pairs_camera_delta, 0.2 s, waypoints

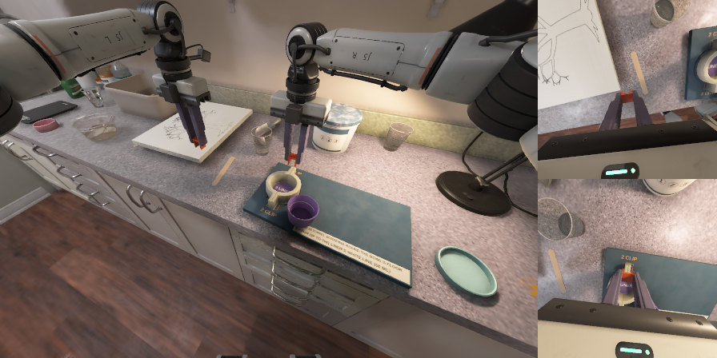R 71 -63 511, 0 71 70, 89 33 -33, 24. L -208 -117 526, 0 71 70, 89 33 -32, 24. Base. Head 0 45. Camera 414, 0 -71 -71

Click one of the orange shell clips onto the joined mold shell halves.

R: position x=-1 y=+7 z=+8 rotation rx=+0.4 ry=+0.1 rz=+0.2 grip=-24 | L: position x=+0 y=+0 z=+0 grip=-24 | base forward=+0 left=+0 turn_left=+0.0
